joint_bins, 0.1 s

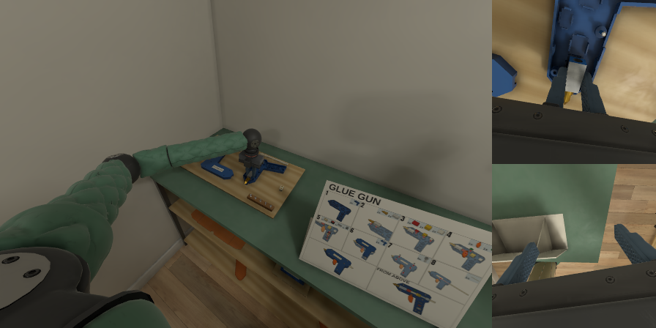R joints 101 81 -89 110 -84 100 -150, 645 -560 1168, 0 0 -100, 0 -100 0, 110. L joints 58 45 -68 99 68 -91 42, 780 234 843, 0 0 -100, -15 -99 0, 21. Torso joints 711. Base. Head 20 40. Camera 142 26 1479, 71 26 -65, 34 -94 0

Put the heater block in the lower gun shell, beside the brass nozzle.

128 128 128 128 128 128 128 255 128 128 128 128 128 128 128 26 128 128 128 128 128 128
